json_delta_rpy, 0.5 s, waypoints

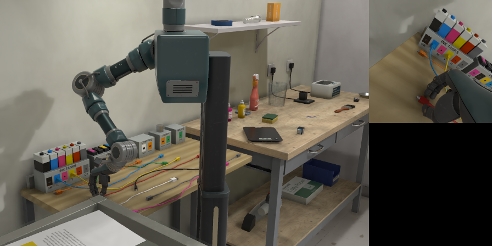R 322 -54 23, 9 4 -100, 68 -73 4, 17, tips 15 31 124, 24 63 125, 7 63 125, -10 40 66, -21 39 60. Base. Camera 174 1429 746, -11 -95 -29, -99 11 2

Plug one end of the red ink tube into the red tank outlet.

{"arm": {"position": {"x": -0.5, "y": -1.2, "z": -9.5}, "grip": 0.16, "thumb": {"thumb_x": -0.7, "thumb_y": 1.0, "thumb_z": -0.1}, "index": {"index_x": 0.0, "index_y": -2.0, "index_z": 0.0}, "middle": {"middle_x": 0.0, "middle_y": -2.1, "middle_z": -0.2}, "ring": {"ring_x": 0.0, "ring_y": 0.1, "ring_z": 0.0}, "little": {"little_x": 0.3, "little_y": -0.1, "little_z": 0.1}}, "base": {"forward": 0.1, "left": 0.0, "turn_left": 0.0}}
